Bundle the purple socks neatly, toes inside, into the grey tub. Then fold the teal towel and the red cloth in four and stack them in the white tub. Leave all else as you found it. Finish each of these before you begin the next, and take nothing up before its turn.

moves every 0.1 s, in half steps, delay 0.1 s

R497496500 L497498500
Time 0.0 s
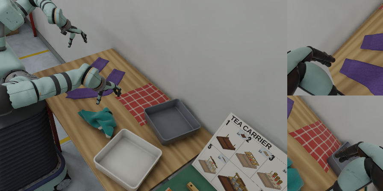C543 R480687442500600500576500565081t513490603i518589604m503589605e406636379 L425687545500600500424500435081t513510603i518411604m503410605e360647587

B497497500
B489488500
L496494495 B478477500
R496498485 B469468500
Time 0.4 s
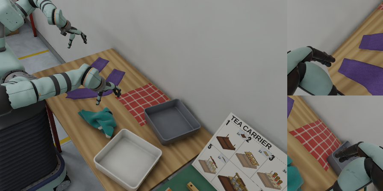C543 R480686439500600499576501565081t513490603i518589604m503589605e406636376 L425687542500600499424499435081t513510603i518411604m503410605e360647584

B464462500
B463461500
B465463500
B471470500
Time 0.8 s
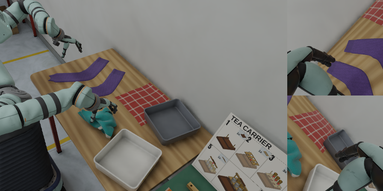C543 R478686416500600501576500565081t513490603i518589604m503589605e404636354 L424686519500600501424500435081t513510603i518411604m503410605e358647563

B481480500
B491491499
hold
hold
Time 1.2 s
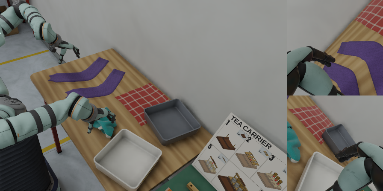C543 R477687403500600500576500565081t513490603i518589604m503589605e405636342 L423686507500600500424500435081t513510603i518411604m503410605e357647550

hold
hold
hold
hold
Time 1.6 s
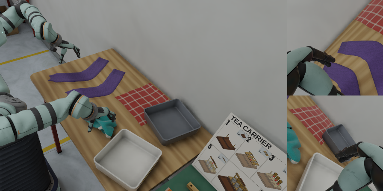C543 R478687404499600500576500565081t513490603i518589604m503589605e404636342 L423687508500600500424500435081t513510603i518411604m503410605e358647550

hold
hold
hold
hold
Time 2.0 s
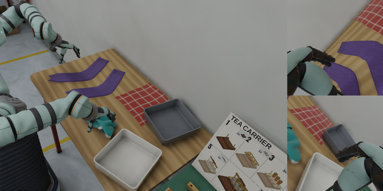C543 R477687404500600500576500565081t513490603i518589604m503589605e404636342 L423687508500600500424500435081t513510603i518411604m503410605e358647550

hold
hold
hold
hold
R485502521500492500500t500505501i500495501m500495500e518516493 L510502510500506500500t500495501i500505501m500505500
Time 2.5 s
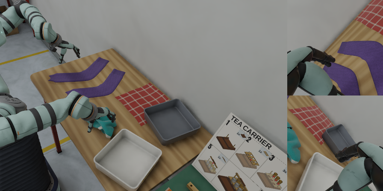C543 R477687404500600500576500565081t513490603i518589604m503589605e404636342 L423686507500600500424500435081t513510603i518411604m503410605e358647550

R472508544500482500500t500510501i500490501m500489500e534532488 L525508521503514500500t500490501i500510501m500511500
R464512566500474500500t500511501i500488501m500488500e546532492 L538516530504520501500t500489501i500512501m500512500
R458516578500470500500t500511500i500490500m500489500e553522502 L547518537504524501500t500489500i500510500m500511500
R453518584500466500500t500510501i500495501m500498500 L549518541503526500500t500490501i500505501m500502500
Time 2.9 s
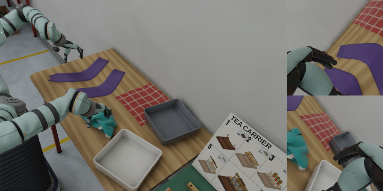C543 R473689413500600500568500574069t513499605i518579606m503580605e410641340 L429689511499600502418500443069t513502605i518421606m503420605e359654552

R450518585500466500500t500501500i500500499m500499500 L548520540503526500500t500499500i500500499m500501500
R448516584503466500500t500504500i500499500m500498500 L548518540504526498500t500496500i500501500m500502500
R450518585502466501500t501517498i500489499m500493499 L550518539506526499500t501483498i500511499m500507499
R453518584502466501500t500499500i500498500m500498500 L550520539506526499500t500501500i500502500m500502500
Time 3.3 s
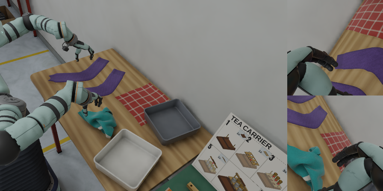C543 R463693432500600499547500588058t513505605i518575605m503576605e423644343 L441693520499600504408501460058t513495605i518425605m503424605e362667553

R453518584502466501500t500496500 L550520539504526498500t500504500
R450518585502466501500m500501500 L549518541504526498500m500499501
R450518585503466500500 L548518540504526498500
R451518583503468500500 L549518538506526499500
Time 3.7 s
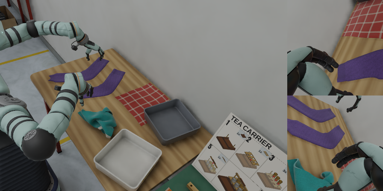C543 R453698450500600499523501597053t513507605i518572605m503573605e444653354 L452698529499600507402501479053t513493605i518428605m503427605e365675552

R451518583502468501500 L549518538506526499500
R450518585500466500500 L550518539504526498500
R450518585501466498500 L550516539504526498500
R451516583503468500500 L549516538506526499500
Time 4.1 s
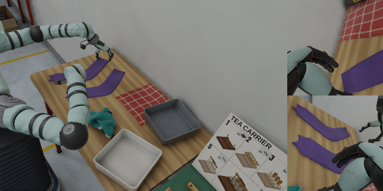C543 R442703469500600499497501600054t513506605i518573605m503573605e462666375 L464703538500599510400500499054t513494605i518427605m504427606e371679546

R453516577502468501500 L546514536506524499500
R463512560500474500500 L534510528504518498500
R475508541503484500500 L523506517502512497500
R485502521503492500500 L510500507502506497500
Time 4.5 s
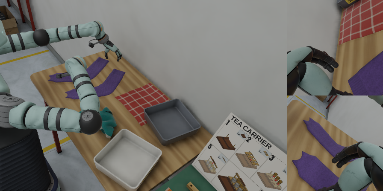C543 R433707486500600499474501597054t513506605i518573605m503573605e468674397 L475707546501599513401499516054t513494605i518427605m504427606e380677535

hold
hold
hold
hold
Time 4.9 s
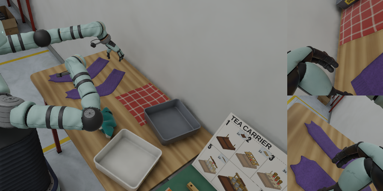C543 R432707488500600500471500596054t513506605i518573605m503573605e468676400 L477708547503599513402500519054t513494605i518427605m504427606e383675531

hold
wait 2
R496494499
hold
hold
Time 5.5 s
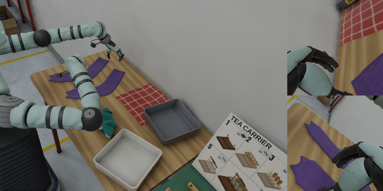C543 R432707488500600500471500596054t513506605i518573605m503573605e468675400 L477707547503599514402500519054t513494605i518427605m504427606e383675531

hold
R499506502 L494508498500502500500e508512493
R499524502499500502500e506518505 L496528499499502502500e509544504
R499542502e514534508 L497548500e510578520
R500548503e516548509 L498554503e508594526
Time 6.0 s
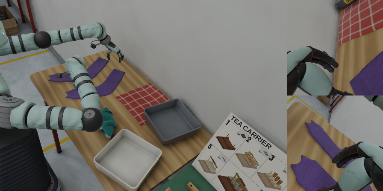C543 R432710488499600500471500596054t513506605i518573605m503573605e469677401 L477711547502599513402500520054t513494605i518427605m504427606e383679531

R500544503e514546508 L496544502e508586523
R497532498e514538508 L494528498e509574519
R492516494501500498500e514530508 L491510496e511562515
R492500497 L491492496501500498500e509532504
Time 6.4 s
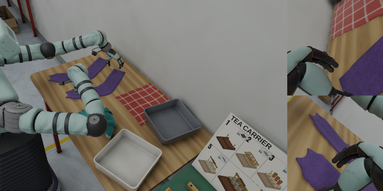C543 R432721489499600500471500596054t513506605i518573605m503573605e472686402 L477722548502599513402500520054t513494605i518427605m504427606e384699538

R496492499
L494492495
hold
hold
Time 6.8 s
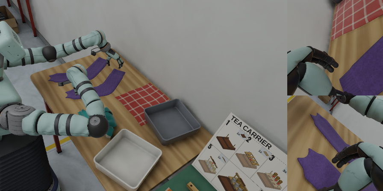C543 R432720488500600500471500596054t513506605i518573605m503573605e473687402 L476721547503599514402500520054t513494605i518427605m504427606e385704539

R489526525 L507526510497498500500
R478552543 L516548519494498501500
R476562547 L516560522
R480560537501500498500 L512558514497500500500
